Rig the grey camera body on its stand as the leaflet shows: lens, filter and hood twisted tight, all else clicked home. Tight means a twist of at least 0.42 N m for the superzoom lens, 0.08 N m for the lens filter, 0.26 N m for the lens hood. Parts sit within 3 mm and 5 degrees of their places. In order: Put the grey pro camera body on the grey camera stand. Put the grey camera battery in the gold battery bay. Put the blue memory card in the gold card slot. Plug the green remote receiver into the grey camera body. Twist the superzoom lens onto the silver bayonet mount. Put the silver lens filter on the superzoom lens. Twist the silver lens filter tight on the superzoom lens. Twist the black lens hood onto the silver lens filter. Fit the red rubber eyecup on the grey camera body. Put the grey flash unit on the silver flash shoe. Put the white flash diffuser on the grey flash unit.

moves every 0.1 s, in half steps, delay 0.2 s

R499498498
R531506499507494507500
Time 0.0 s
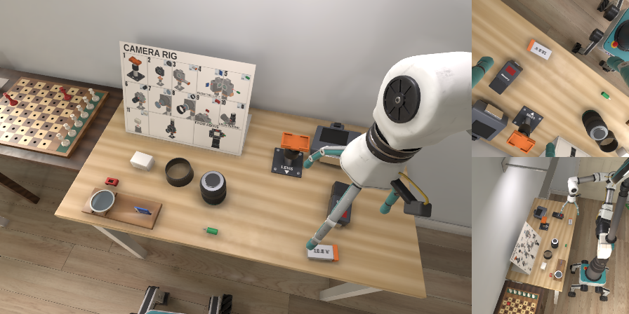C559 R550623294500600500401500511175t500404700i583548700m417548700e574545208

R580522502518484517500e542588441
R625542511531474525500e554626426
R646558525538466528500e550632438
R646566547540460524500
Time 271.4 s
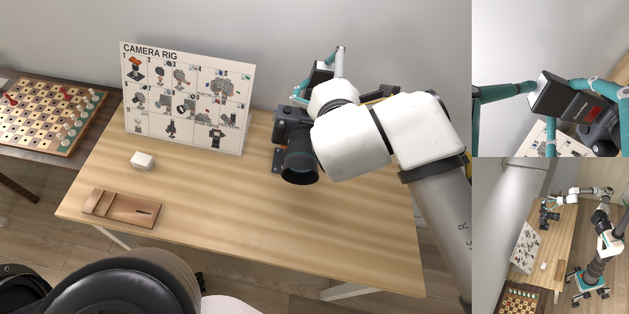C559 R550600358519538591492593463054t500472698i530519699m470519699e567583209

Rt500499500i501500500m499501500
Rt500498500i501501500m499501500
R496498493t500498500i501501500m499501500
R493490471t500492501i504502500m496502500
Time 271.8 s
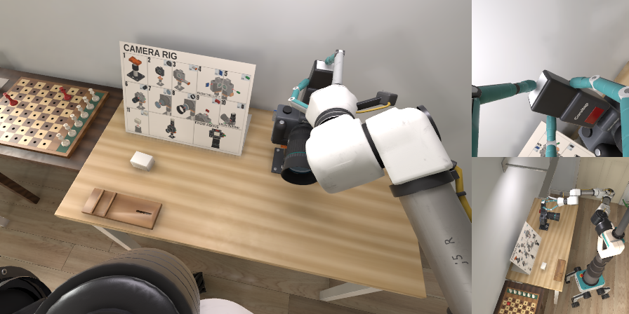C559 R549600357519534592493594467058t500470698i533520700m468521700e565586207

R488480446t500486501i510505500m491504500
R486474440t500486501i508504500m492503500
R486478450i504501500
R492488474m499500500
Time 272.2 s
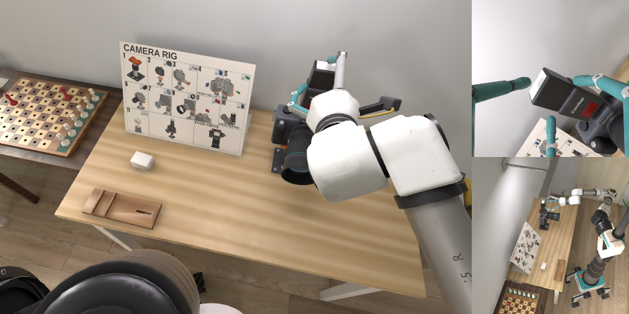C559 R548597350519535592493594466079t500456699i541525700m460524700e562584199

hold
hold
hold
R496498501
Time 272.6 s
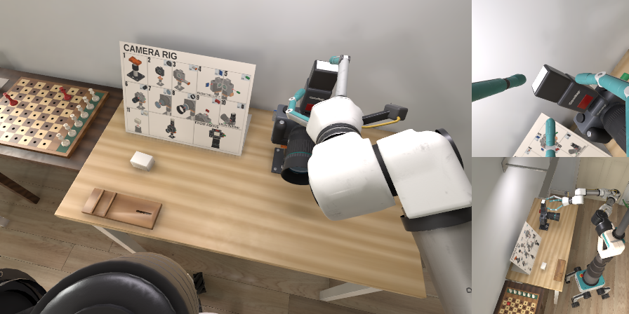C559 R547596347519535592493594466082t500454699i541524700m459524700e560583196

B499499500
B494494500
B484484500
B473473500
B465465500
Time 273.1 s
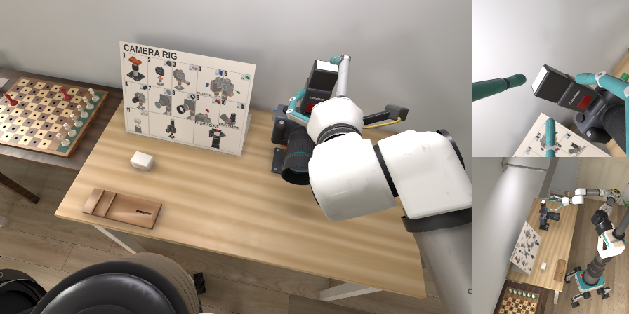C559 R548596346519535592493594466082t500454699i541524700m459524700e563583194

B461461500
B460461500
B464466500
B472474500
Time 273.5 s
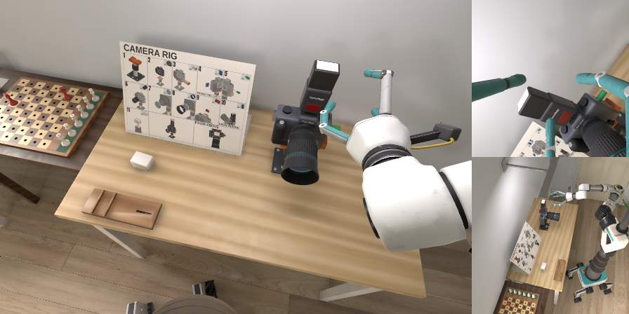C559 R568596335519535592492594466082t500453699i541524700m459524700e583583183

B483485499
hold
hold
hold
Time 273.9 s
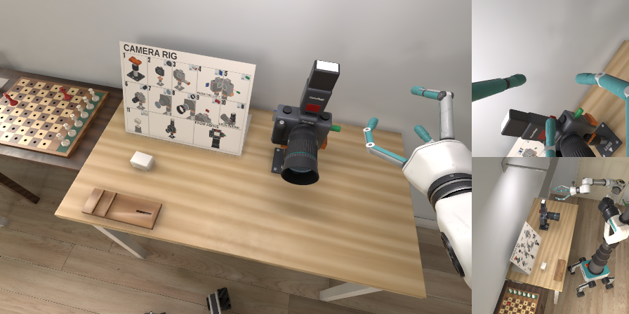C559 R582597328519535592492594466082t500453699i541524700m459524700e592583177

hold
hold
hold
hold
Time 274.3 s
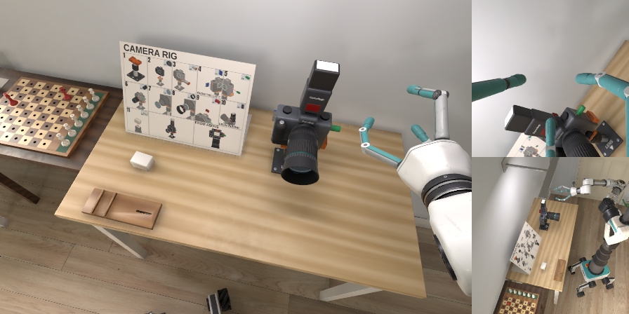C559 R578595327519534592493594466082t500453699i541524700m459524700e592583177

hold
hold
hold
R442488514483498499500t500502501i499499500m501499500
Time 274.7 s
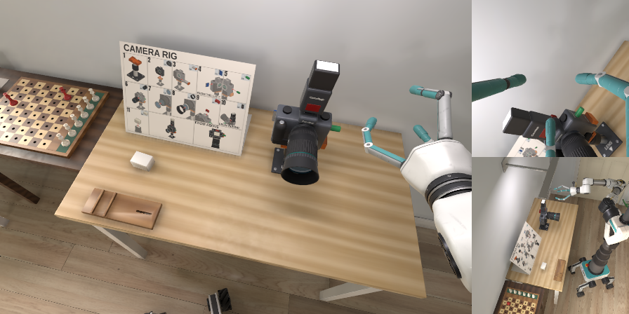C559 R580596328519535592493594466082t500453699i541524700m459524700e592583177

R394482525467496501500t500505501i496497500m504497500e570466645
R381482531464496500500t500505500m504497500e575466674
R408492525470498498500t500505500i495498500m504497500e555434641
R434498513477498498500t500504500i495498500m505498500e535392597
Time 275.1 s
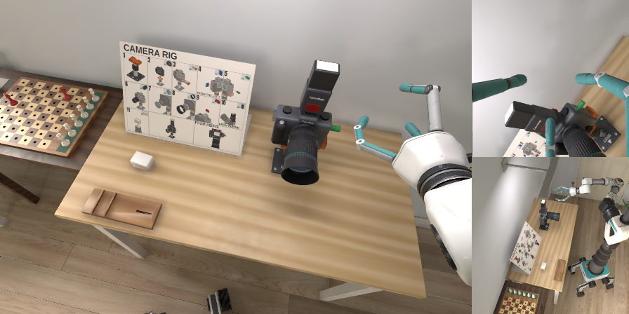C559 R569595330517545588493589456076t500457700i539522700m461522700e601579195

R437500506480498499500t500505499i494497499m506497499
R436502509483498499500t500515497i481489496m519489496
R423506515478496500500t500499500i500499500m500499500
R396514524471496500500t500495501
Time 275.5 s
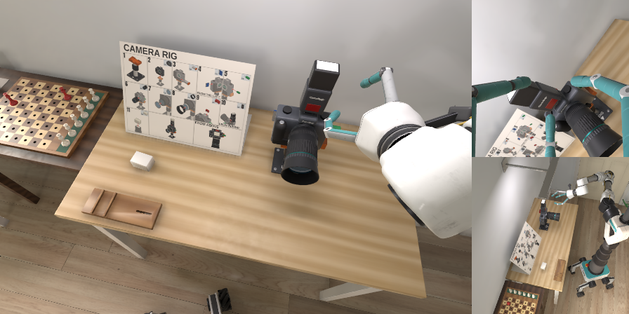C559 R556596333516558580494582443054t500466698i529517698m471517698e607565213

R364522530462494501500
R343532535457492500500
R340538534457492500500m499501500
R341544532458492499500
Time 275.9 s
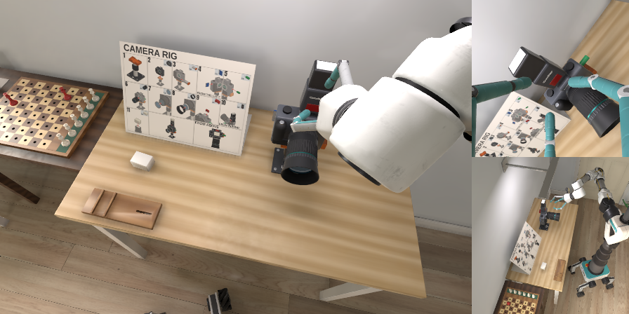C559 R539599336514570570495571430063t500462699i533518699m467518699e604560250

R344550529460492501500
R344556529462490501500
R347562527465490502500
R352566527468488502500
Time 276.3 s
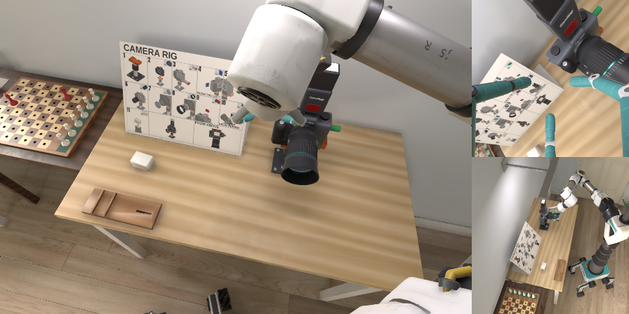C559 R512609341511586551499551414064t500462699i533519700m467519699e586560286

R355570527469490504500
R357576528471490503500
R359580527473490503500e382534571
R362586527476488504500
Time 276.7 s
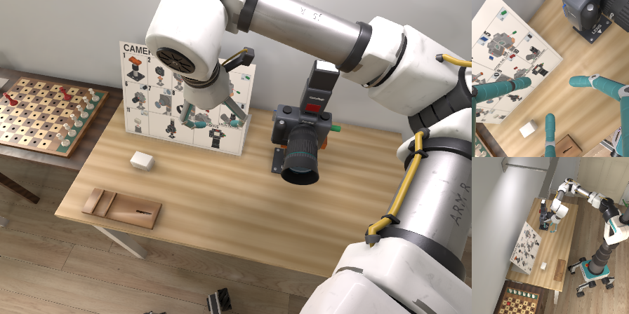C559 R486621346507594533504532405064t500462699i533519700m467519699e564566306

R366590527476488504500
R368594525477490506500
R371598523479490504500
R374604524483490504500
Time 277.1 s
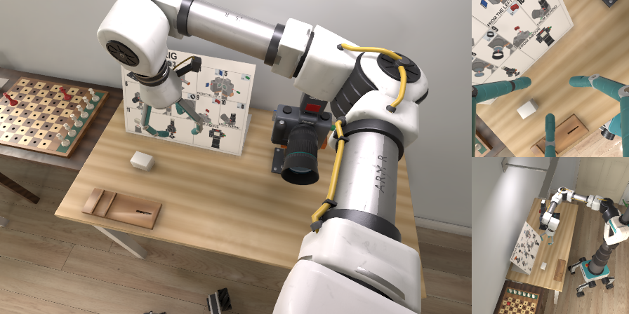C559 R463637350505598517509517402064t500462699i533519700m467519699e542573316

R379608523485490503500
R385616522486490504500
R401612518489492505500
R433596511
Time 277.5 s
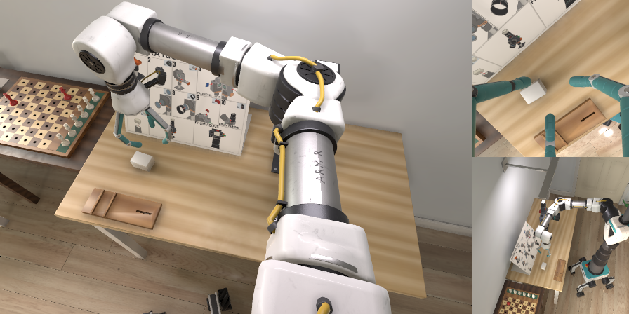C559 R438658354502600504516503401064t500462699i533519700m467519699e520582319

R464568504499498503500
R488536501
R497512499
hold
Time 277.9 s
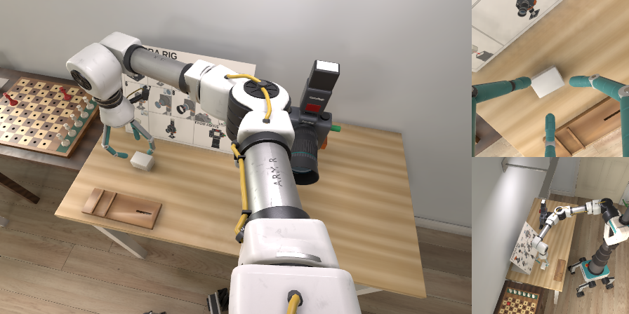C559 R429672356501600500518500402064t500462699i533519700m467519699e509589318

hold
R499498498500500500500
hold
hold
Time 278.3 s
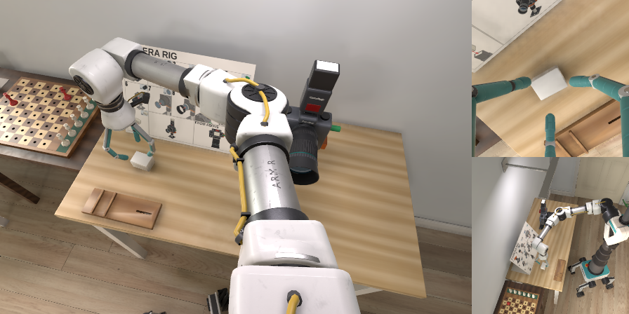C559 R429673356500600501518501402064t500462699i533519700m467519699e510589318

R501522497
R501546497498500501500
R501566497
R499566498497498502500
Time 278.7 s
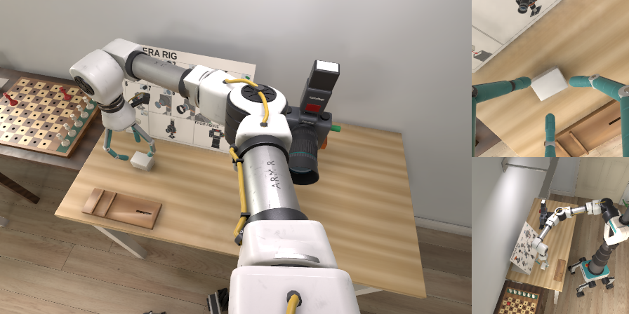C559 R430678356500600500518500402064t500462699i533519700m467519699e509591318

R501554497
R501538497
R501520497500500500500
hold
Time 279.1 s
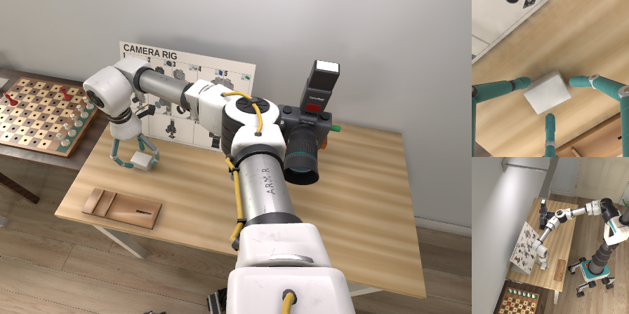C559 R430687356499600499519499402064t500462699i533519700m467519699e508596316

R499500498
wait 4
R501496497
hold
hold
hold
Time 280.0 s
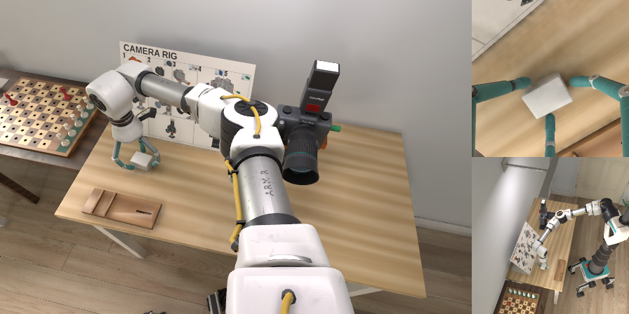C559 R430687356499600499518499402064t500462699i533519700m467519699e508596316

Rt500503500i497499500m502499500
Rt500508500i492496500m507496500
Rt500512500i489494500m510494500
Rt500512500i489494500m510494500
Rt500506500i496498500m505497500
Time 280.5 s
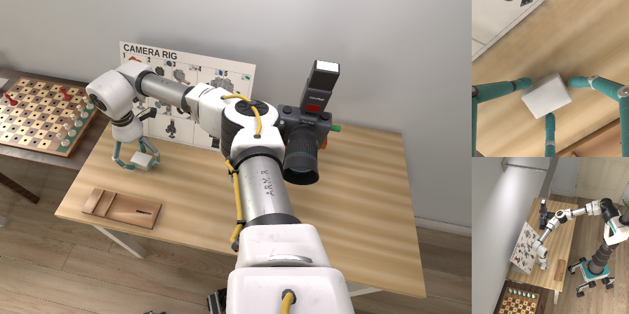C559 R430687356499600499518499402049t500470699i526515700m473516700e508596316

Rt500508497i489493496m512493496
Rt500517494i477486491m524486491
Rt500524491i469482487m532481487
R499494498
